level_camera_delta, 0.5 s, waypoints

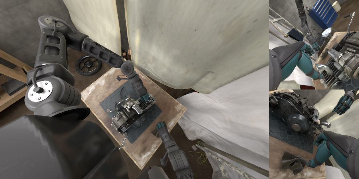R 198 724 -35, 23 95 19, -46 -7 89, 70, tips 15 4 124, 21 89 125, 4 89 125, -13 90 121. L 52 588 192, 31 95 -3, -42 17 89, 80, tips 15 1 124, 21 -95 126, 4 -94 125, -12 -95 122. Base. Camera 890, 0 93 37, 100 0 0

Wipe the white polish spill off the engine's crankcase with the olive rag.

R500500500500500500499t500500500i500500500m500500500r500500500 L493479501500500500499t500500500i500500499m500500500r500500500 B500500500
